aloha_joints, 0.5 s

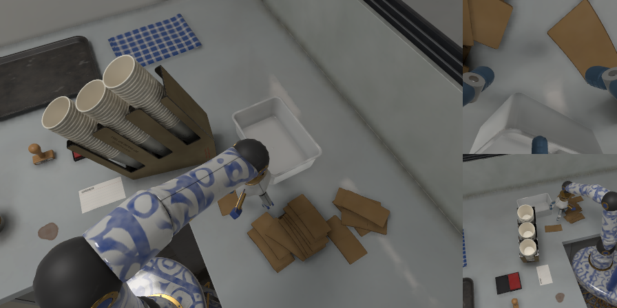R joints -20 2 -42 114 10 53 -84, 447 -121 94, 23 2 -97, 53 84 14, 95, tips 0 -56 147, 48 28 147, -48 28 147. Torso joints 461. Base. Camera 114 -208 831, 48 20 -86, 35 -94 -3
[-0.353, 0.037, -0.736, 1.993, 0.166, 0.922, -1.461, 0.67, 0.000, -0.056, 0.147, 0.048, 0.028, 0.147, -0.048, 0.028, 0.147, 0.461, 0.000, 0.000, 0.000]

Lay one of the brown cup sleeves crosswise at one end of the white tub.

[-0.453, 0.101, -0.776, 1.967, 0.111, 1.042, -2.200, 0.67, 0.000, -0.056, 0.147, 0.048, 0.028, 0.147, -0.048, 0.028, 0.147, 0.461, 0.000, 0.000, 0.000]
